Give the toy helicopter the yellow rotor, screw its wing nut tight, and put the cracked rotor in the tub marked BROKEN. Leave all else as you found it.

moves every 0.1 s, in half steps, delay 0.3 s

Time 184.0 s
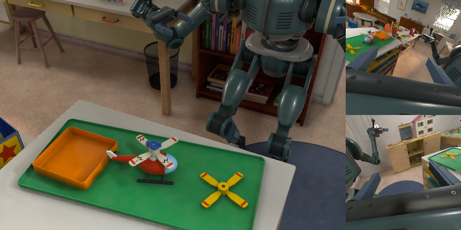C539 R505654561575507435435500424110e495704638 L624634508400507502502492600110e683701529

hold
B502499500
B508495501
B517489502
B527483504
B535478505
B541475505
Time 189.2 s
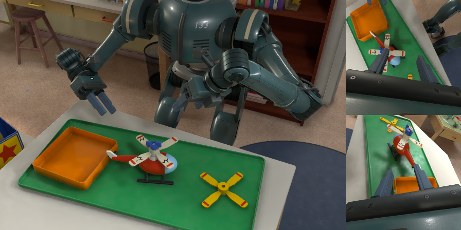C539 R447677467559551437466446423046e407699558 L502657448453582532584530546062e585659454

R519520461495498522500e513496470 L461520481477524481500e446454494
R519520461495500522500 L461518479478524483500e446456498
R521522461495500520500 L459518479478524483500e446454502
R519520465495500520500 L459518479478524483500e442456504
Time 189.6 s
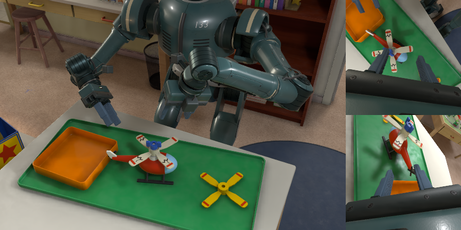C539 R451682459551557436476438425046e409698552 L494661444470592525594523525062e575648451

R517520468495500520500 L459518481479524481500e440466508
R513522474496500516500 L468522483480522483500e446474508
R509520478496500512500 L476524485480520485500e456476507
R508514484496500510500 L488522490484516488500e478482507
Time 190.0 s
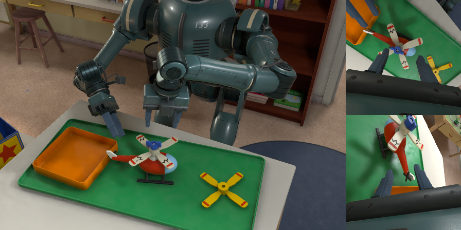C539 R456686451542562434486432428046e412697545 L485665440487598513599513504062e562638451

R504510488498500508500 L498520494490512492500e490496502
R502506494 L502512498
L500504500498502498500
R500502502500500500500
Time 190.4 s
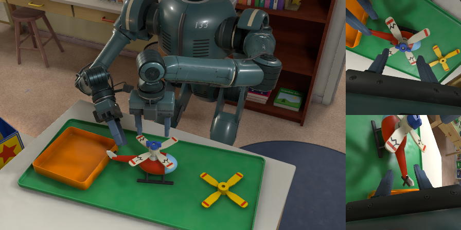C539 R458690447536564432493429430046e414697542 L481670437499600501599502490062e553633453

R500500500
R502502498500500500496 L500502500500500500496
R508512490 L498514504500502500500
R513524480 L496530506500504500500
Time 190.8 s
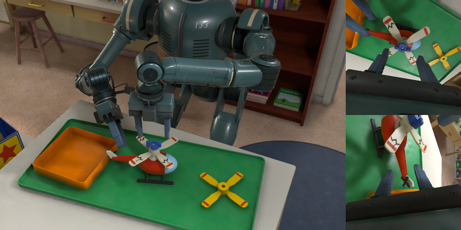C539 R458691446535564432494429430046e415697541 L481671437500600500599500488062e553633453

R517530474 L496538504
R517530474 L498536502
R515526476 L500534502
R511522478 L500528500
